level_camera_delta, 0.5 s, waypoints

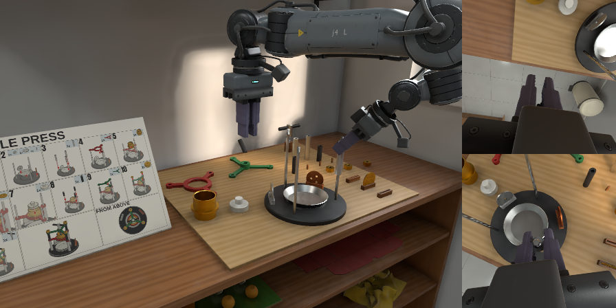R 293 324 894, -58 75 32, 49 0 87, 16. L 34 224 732, -1 100 0, 86 1 51, 13. Base. Camera 505, 0 36 93, 100 1 0

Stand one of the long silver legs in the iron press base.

R501580500500500500484 L500500501 B500501500
